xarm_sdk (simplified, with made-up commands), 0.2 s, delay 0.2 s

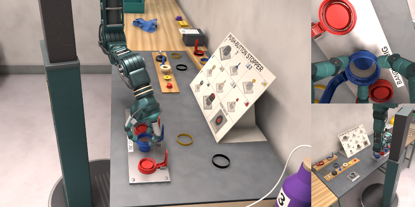R 93 -329 859, 0 0 -100, -31 95 0, 49, tips 0 -33 152, 28 16 152, -28 16 151. Base. Camera -190 -1035 1486, 34 77 -54, 93 -37 5
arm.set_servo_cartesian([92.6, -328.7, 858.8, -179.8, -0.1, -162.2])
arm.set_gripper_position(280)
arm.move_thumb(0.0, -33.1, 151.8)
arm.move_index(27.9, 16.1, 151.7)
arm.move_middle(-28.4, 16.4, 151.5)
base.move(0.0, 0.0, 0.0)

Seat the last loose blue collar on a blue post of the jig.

arm.set_servo_cartesian([91.7, -328.3, 838.9, -179.7, -0.1, -162.2])
arm.set_gripper_position(194)
arm.move_thumb(0.0, -17.7, 146.6)
arm.move_index(8.6, 5.1, 143.5)
arm.move_middle(-9.5, 5.4, 143.5)
base.move(0.1, 0.0, 0.0)
